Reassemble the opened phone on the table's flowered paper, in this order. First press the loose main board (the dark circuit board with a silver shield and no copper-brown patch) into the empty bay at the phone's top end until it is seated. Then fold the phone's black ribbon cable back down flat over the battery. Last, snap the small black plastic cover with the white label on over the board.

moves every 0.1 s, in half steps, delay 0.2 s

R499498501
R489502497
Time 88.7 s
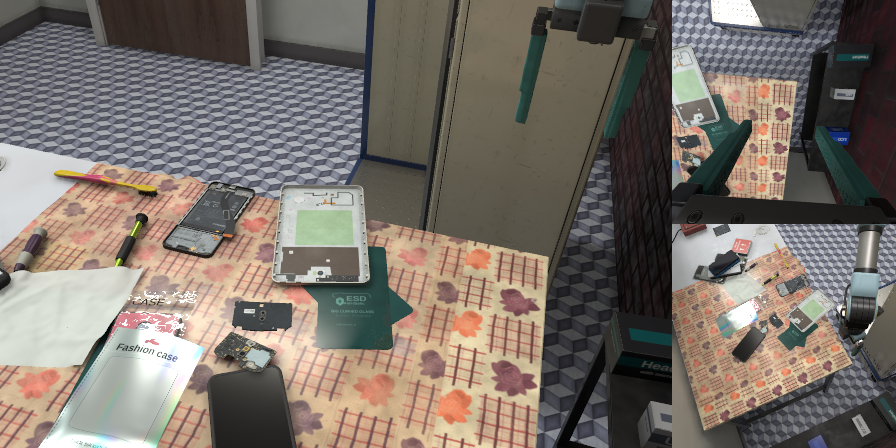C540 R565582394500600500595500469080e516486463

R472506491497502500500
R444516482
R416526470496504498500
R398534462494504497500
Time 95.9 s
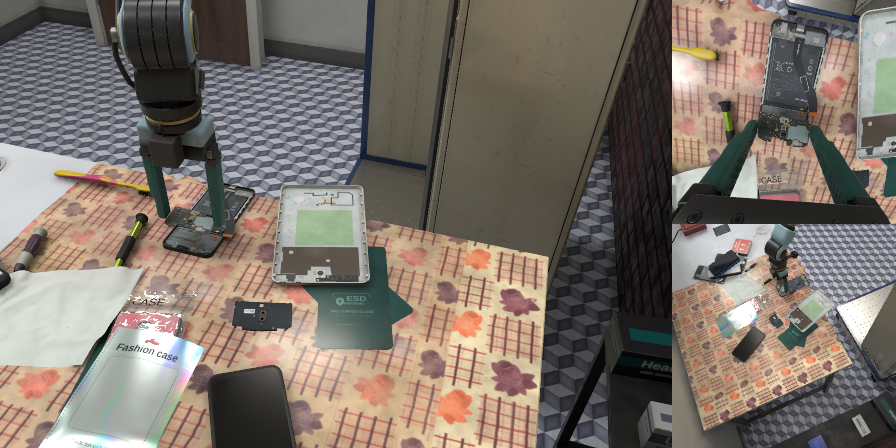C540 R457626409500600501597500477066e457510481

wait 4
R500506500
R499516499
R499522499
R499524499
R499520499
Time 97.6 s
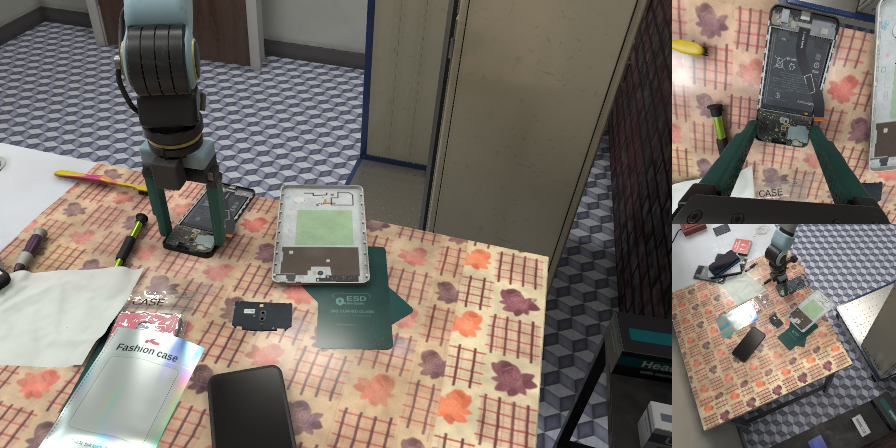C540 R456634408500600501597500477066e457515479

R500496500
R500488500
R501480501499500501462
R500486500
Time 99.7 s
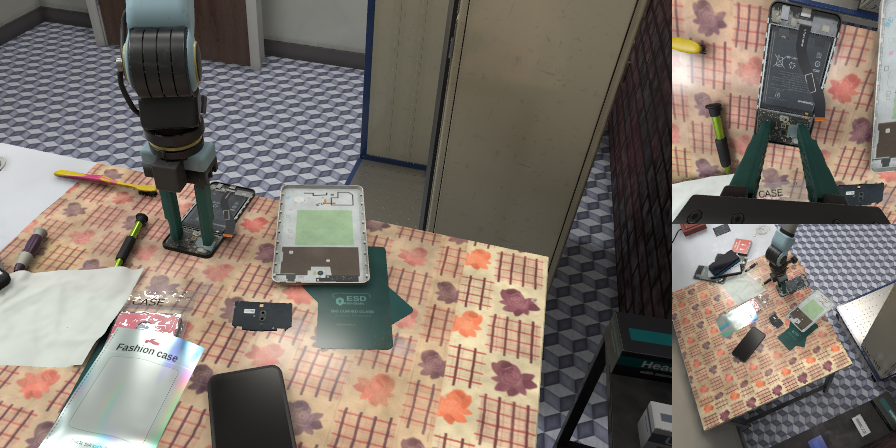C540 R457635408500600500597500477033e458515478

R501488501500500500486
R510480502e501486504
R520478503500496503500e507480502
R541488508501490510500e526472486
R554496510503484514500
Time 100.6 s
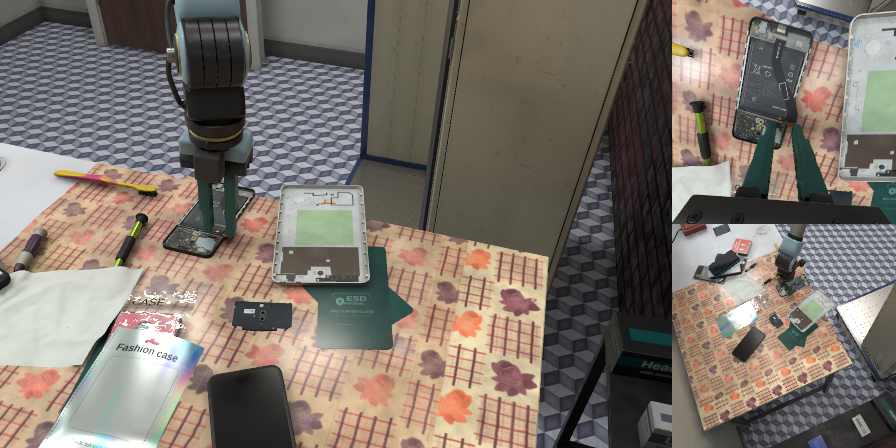C540 R466632410491600501599509486019e465508475

hold
hold
hold
hold
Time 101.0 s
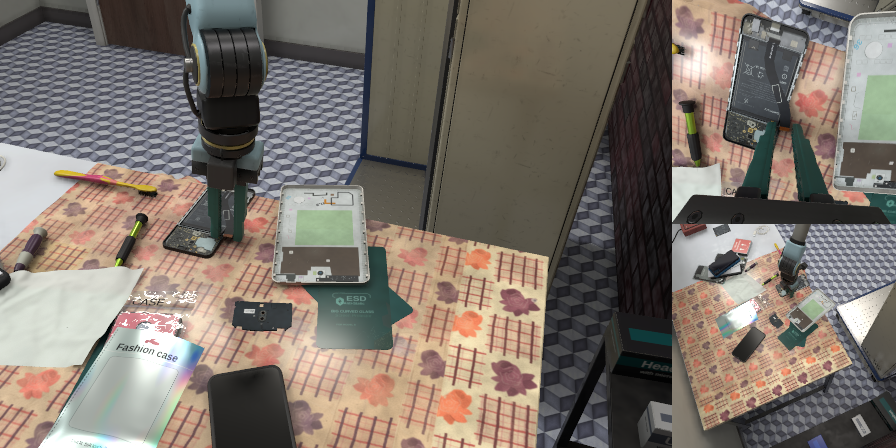C540 R468635410490599501599510488019e466508473

hold
R499500501
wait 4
R500500503
hold
hold
R500500500500500500492
hold
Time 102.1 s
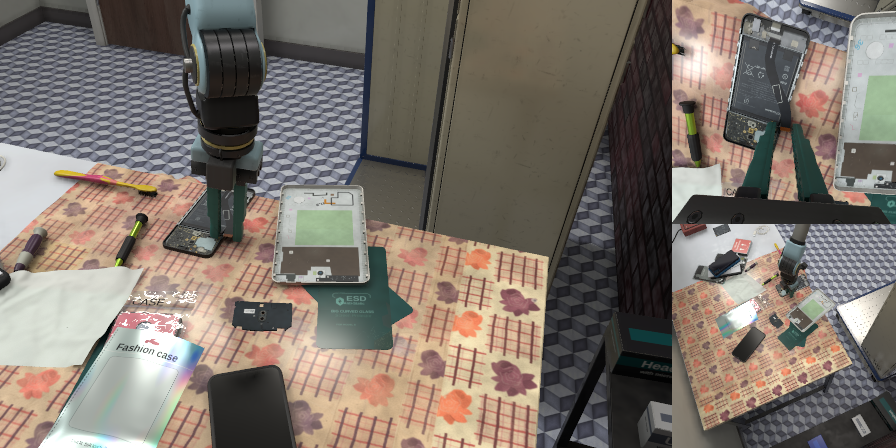C540 R468635410490599501599510488019e466508473

hold
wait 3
R500494503
R499486501497500500500
R497476503494504503500
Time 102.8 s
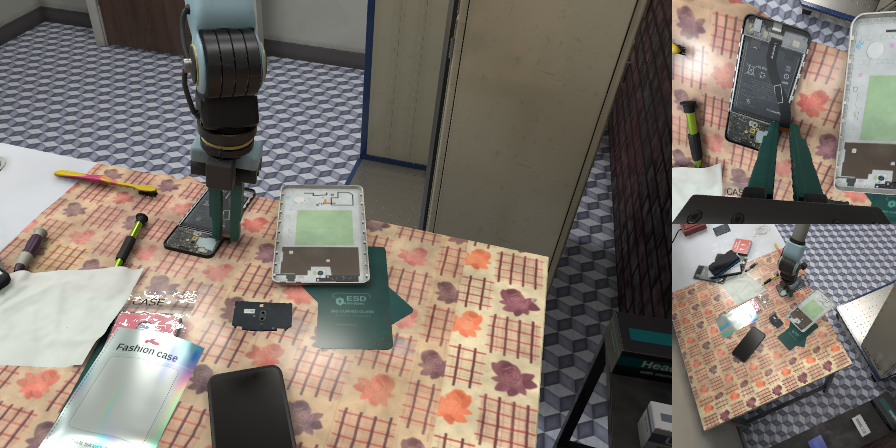C540 R467635410490599501599510488013e466508473

R496468504491510503500
R494462506489516503500
R493460510489522503500
R493462513489524503500
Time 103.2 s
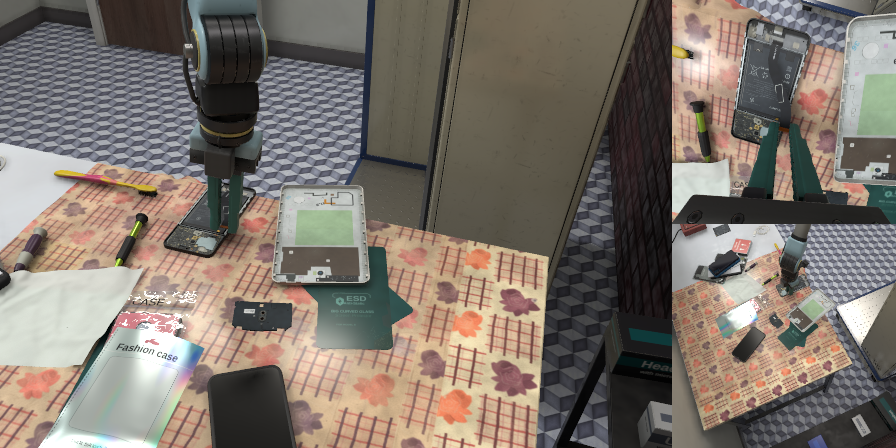C540 R467632410489599498598511486013e467504475

R494468514490522501500
R496480510494514500500
hold
hold
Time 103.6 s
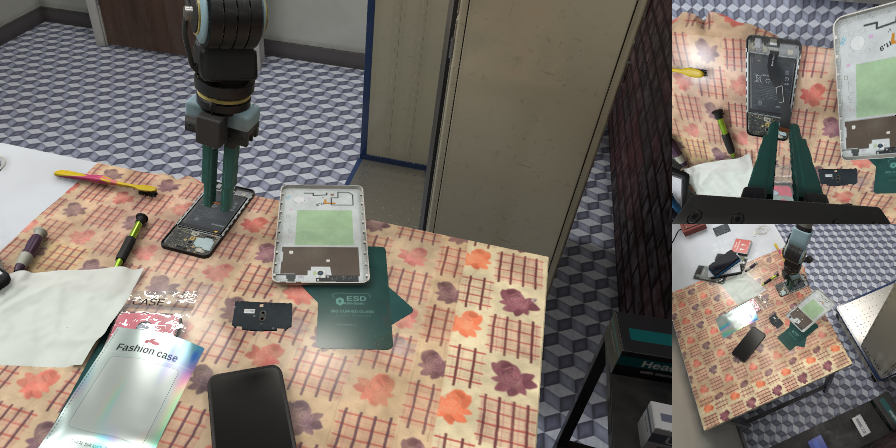C540 R465623413486599491594510468013e470494479

hold
R497506497501510499500
R492514494503518497500
R489524491507518496500e485538487
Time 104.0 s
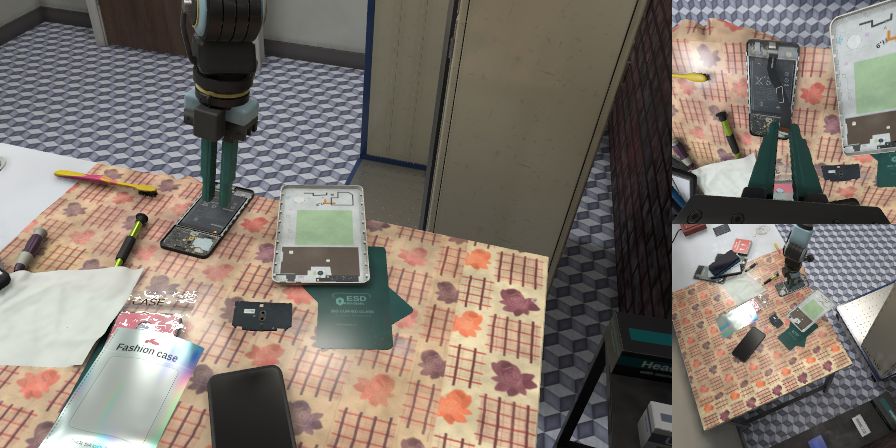C540 R465622413486599491593510465013e470493480

R489530491510514496500
R493532493510510496500
R496530493509506497500
R499526496506502497500
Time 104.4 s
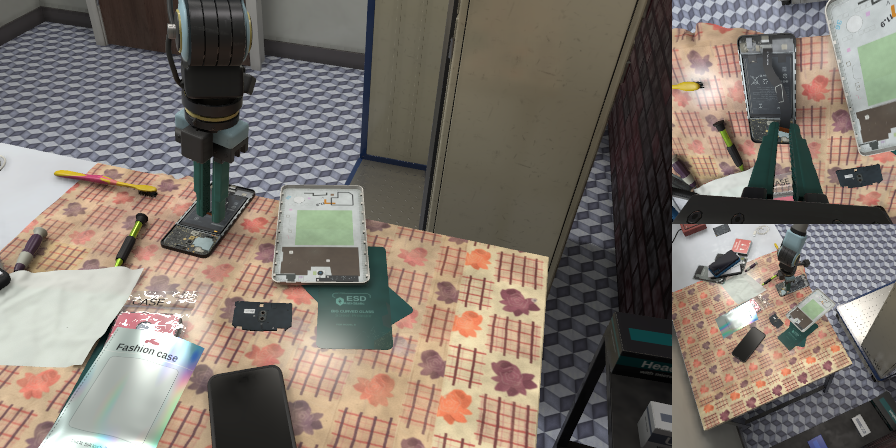C540 R463628411488599499588510454013e468501477

R499520499506500497500
hold
hold
hold
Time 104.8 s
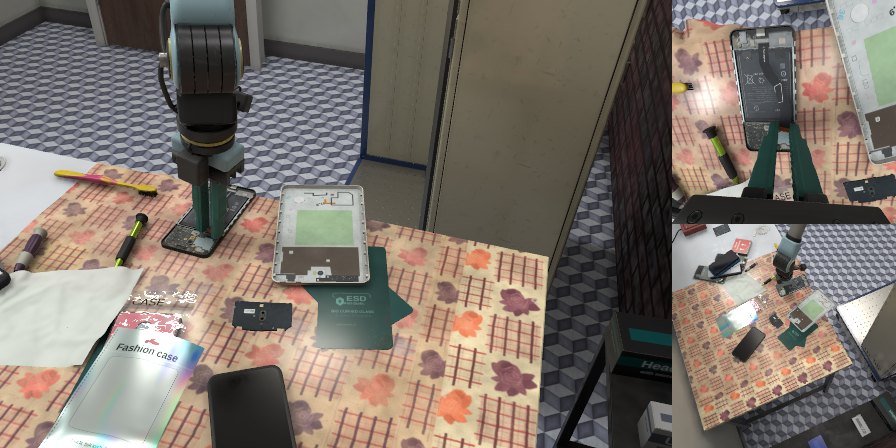C540 R462633410491599504588510453013e466508473

hold
R501500501500500500507
hold
hold
R500498500
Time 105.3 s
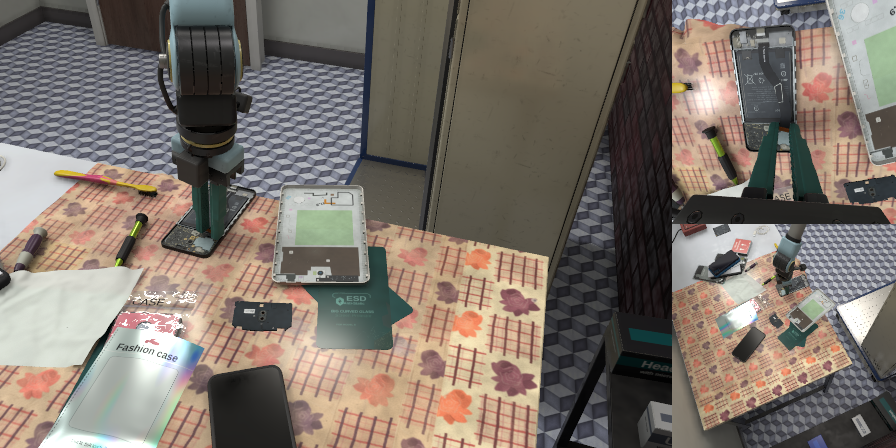C540 R462633410490599504588510453015e466508473

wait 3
R503484497500498500540
R506468492499496499540
R518452472500486497540
R529448453500476494540
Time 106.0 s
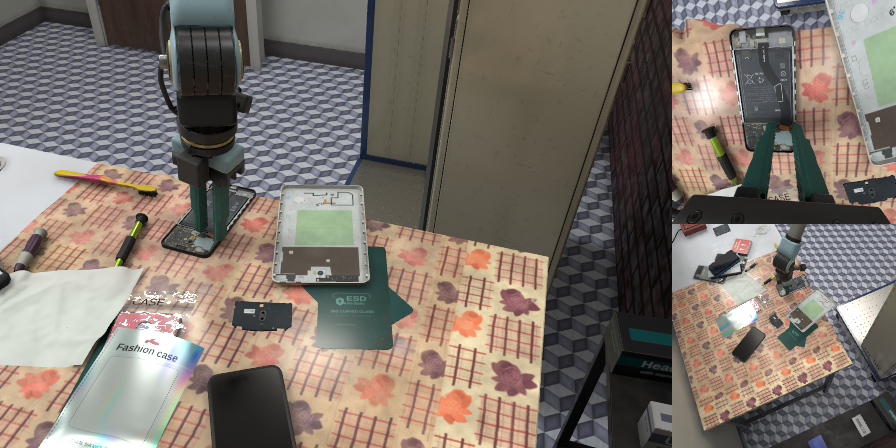C540 R462633410491599504588510454020e467508473

R541454436499472493538
R546468426500470494500
R550482419500470494500e519546462
R550494419499470493500e522554459
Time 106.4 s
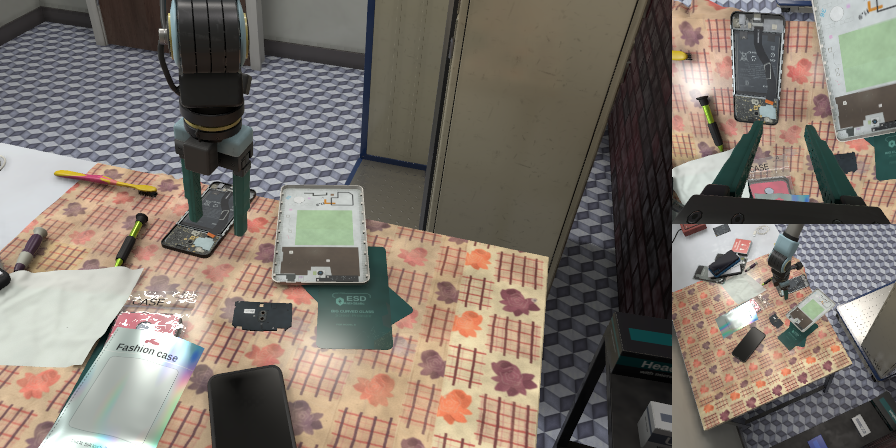C540 R467624403493600503593507465052e469507472

R544508425497470494500e528560457
R544520430497472494500e534562457
R529528453499480496500
R515526478497488497500
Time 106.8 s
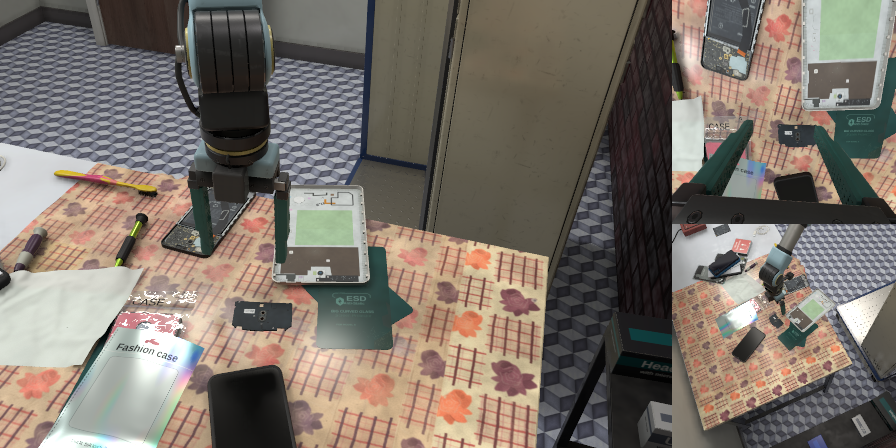C540 R478621384498600501599502489076e474518463

R504516493497494500500
hold
hold
R499498501500500500500
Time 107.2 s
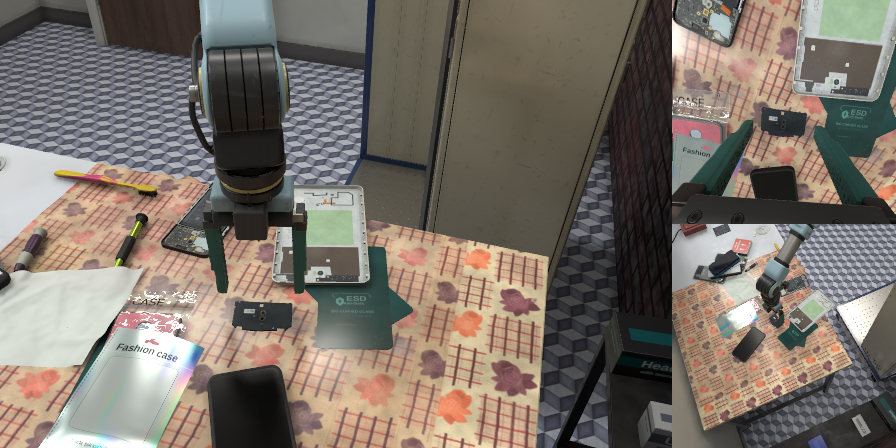C540 R482626377500600500600500500076e478526459

hold
R501498501
hold
hold
R500508497
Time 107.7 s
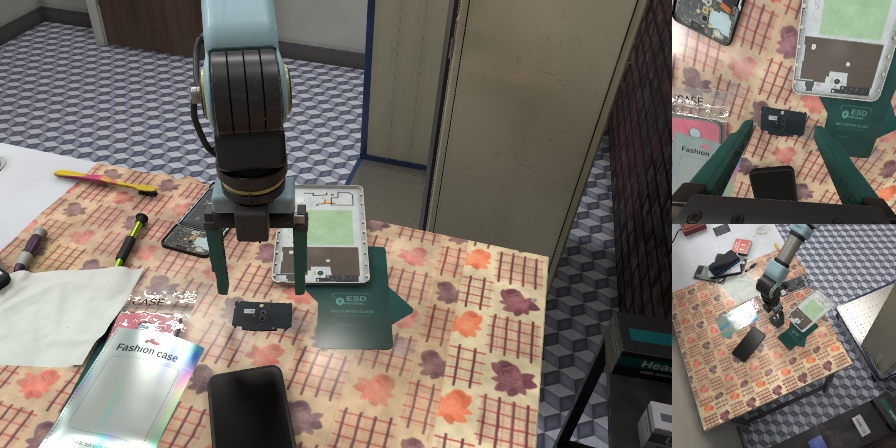C540 R483627377500600500600500500076e478526459

R499520493
R499530493
R499530496
R501526499
R500516500
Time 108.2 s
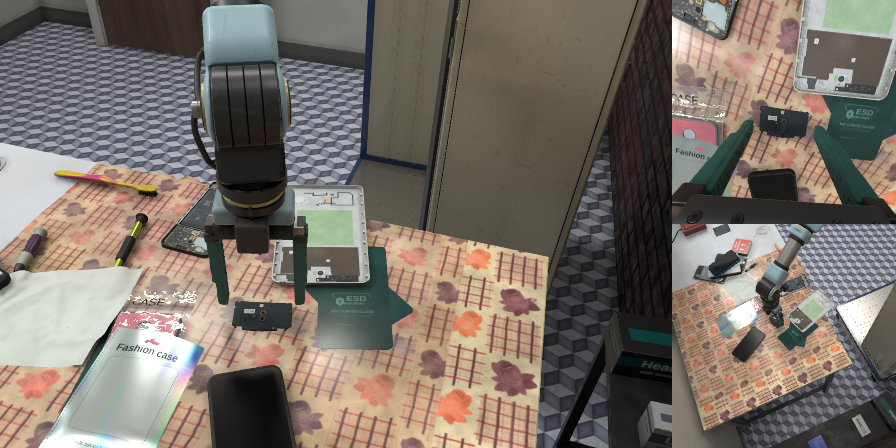C540 R482630376500600500600500500076e479529457

R500512500
R500510500
hold
hold
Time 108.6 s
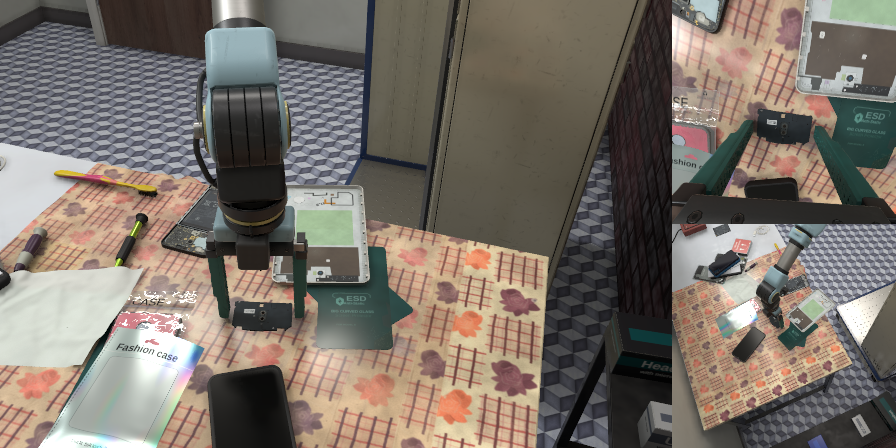C540 R482635375500600500600500500076e480533456

R500500503500500500490
hold
hold
hold
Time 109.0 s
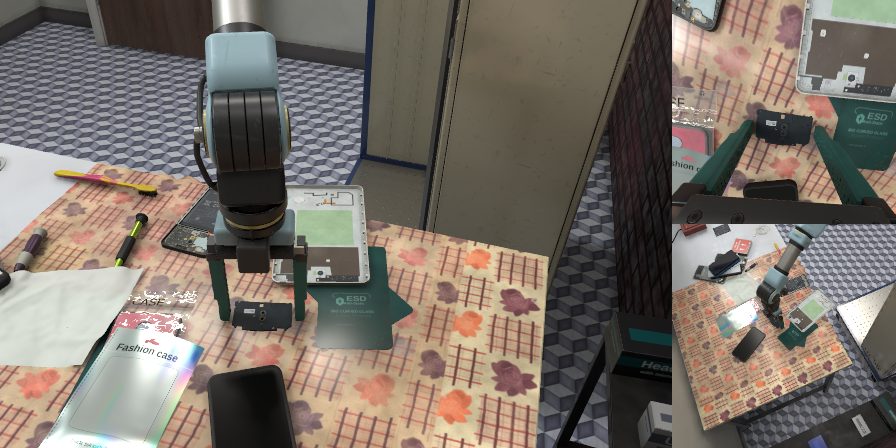C540 R483636375500600500600500500072e480533456

hold
R500500500500500500496
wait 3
R498484504500502500500
R494466508500504500500
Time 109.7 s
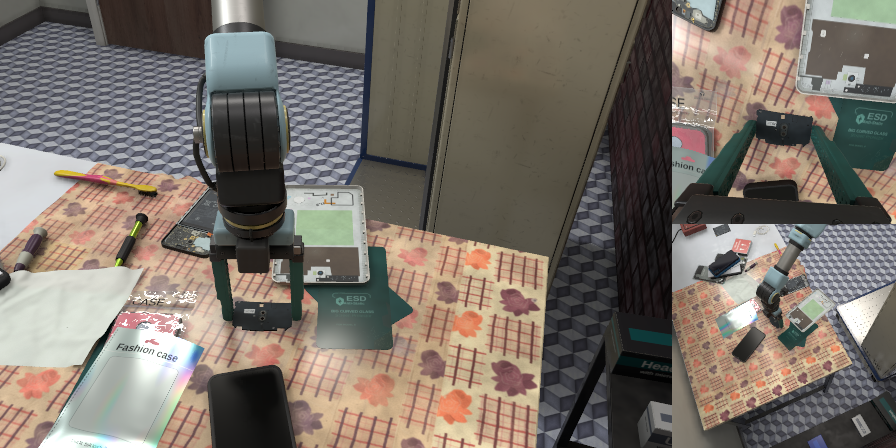C540 R482636375500600500600500500069e480533456

R478446526500510500500
R464440549500516500500e455434543
R449444565500520500500
R443460577500520500500
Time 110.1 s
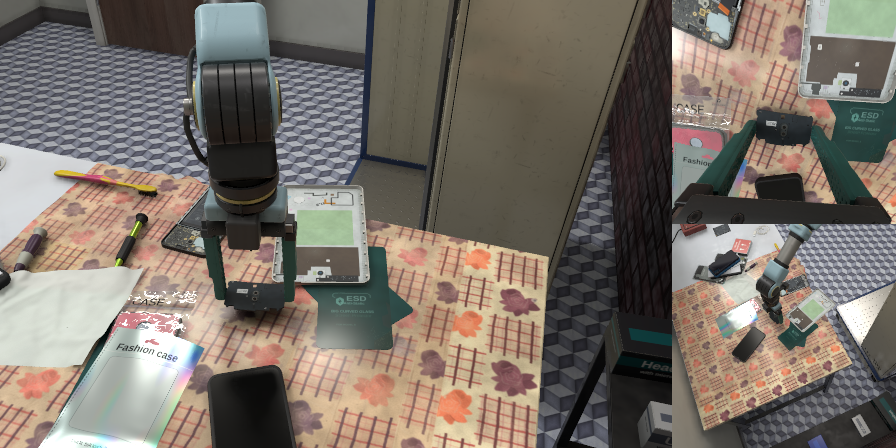C540 R479628379500600500600500495069e477527459

R437476582501520499500
R437490582501520499500
R440506579500520500500
R445518572500518500500e462482547
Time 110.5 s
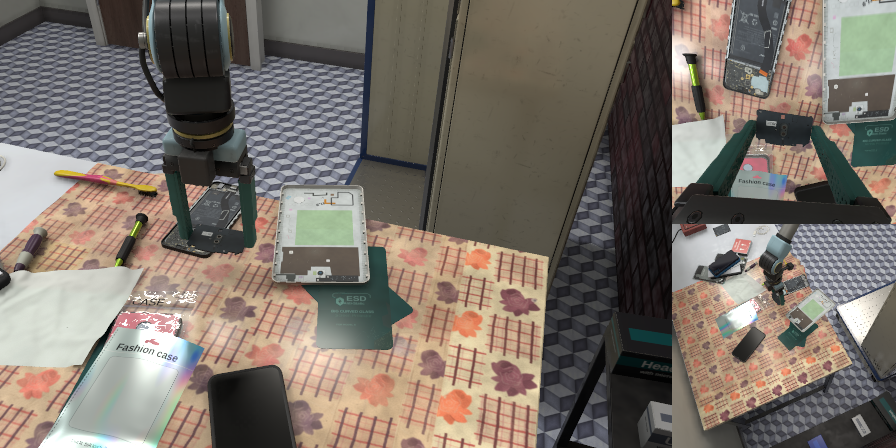C540 R467621395500600500598500480069e466513471

R462526550500514500500e471500530
R481526526500510500500
R496516510
R497504503
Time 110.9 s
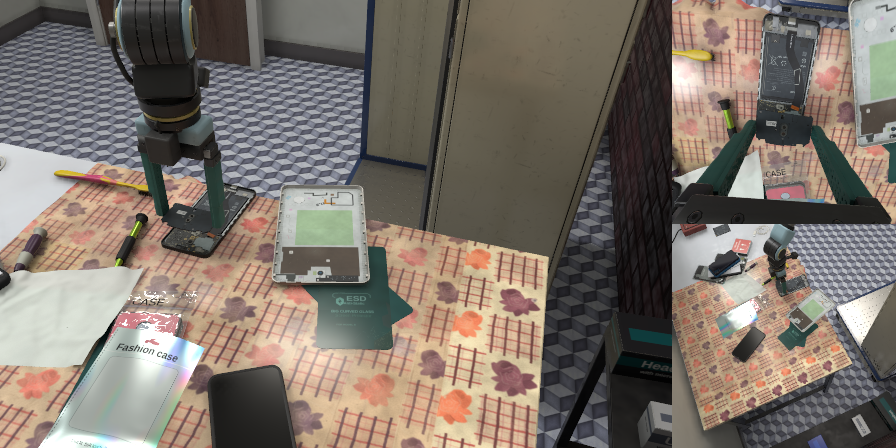C540 R457626408500600500595500469069e458509481

hold
hold
R500498500
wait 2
R501498499
